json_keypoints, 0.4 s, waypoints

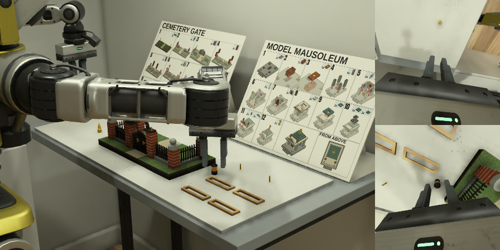R 440 -242 41, 0 -1 -100, -63 78 0, 34. L 379 300 150, 0 0 -100, -100 0 0, 16. Base. Camera -445 -1271 618, 58 74 -33, 78 -63 -3
{"right": {"points": [440.1, -241.5, 161.1, 457.1, -263.2, 41.2, 423.0, -221.2, 41.0]}, "left": {"points": [379.1, 300.4, 269.8, 361.1, 300.0, 149.7, 397.5, 300.0, 149.8]}, "base": [0.0, 0.0, 0.000]}

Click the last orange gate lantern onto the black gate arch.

{"right": {"points": [440.1, -242.4, 143.7, 457.2, -263.6, 23.8, 423.2, -221.5, 23.7]}, "base": [-0.1, 0.0, 0.000]}
